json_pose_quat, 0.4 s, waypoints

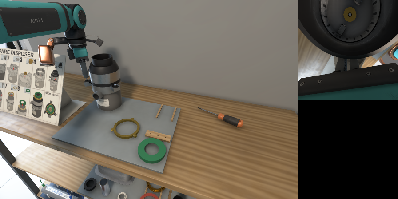R 779 85 181, 0 0 -100, -73 -68 0, 8. Base. Camera 257 -358 461, 80 23 -55, 28 -96 0
{"arm": {"position": [0.779, 0.085, 0.181], "rotation": [0.001, 0.917, -0.398, 0.001], "gripper": 0.008}, "base": [0.000, 0.000, 0.000]}

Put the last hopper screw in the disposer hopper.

{"arm": {"position": [0.779, 0.085, 0.171], "gripper": 0.000}}
